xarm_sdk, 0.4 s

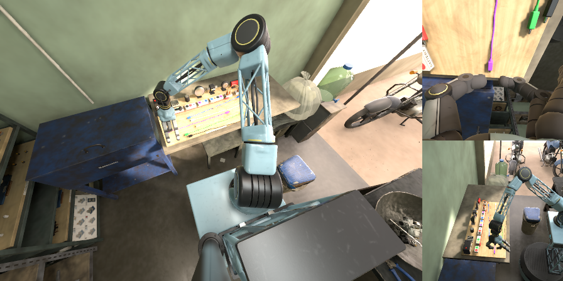R 635 266 82, -3 17 -98, -100 -9 1, 21, tips 0 -23 158, 30 124 157, 0 21 160, -30 124 157. Camera 4 181 848, 49 -17 -86, -33 -94 0
arm.set_servo_cartesian([634.6, 265.9, 81.8, 179.2, 10.0, -84.8])
arm.set_gripper_position(116)
arm.move_thumb(0.0, -23.1, 158.0)
arm.move_index(30.3, 124.4, 156.5)
arm.move_middle(0.0, 21.0, 160.0)
arm.move_ring(-30.3, 124.5, 156.8)

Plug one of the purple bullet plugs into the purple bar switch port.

arm.set_servo_cartesian([637.8, 268.5, 37.6, 179.0, 25.7, -86.5])
arm.set_gripper_position(117)
arm.move_thumb(0.0, -22.8, 158.0)
arm.move_index(30.3, 124.5, 156.5)
arm.move_middle(0.0, 20.3, 159.9)
arm.move_ring(-30.3, 123.7, 157.5)
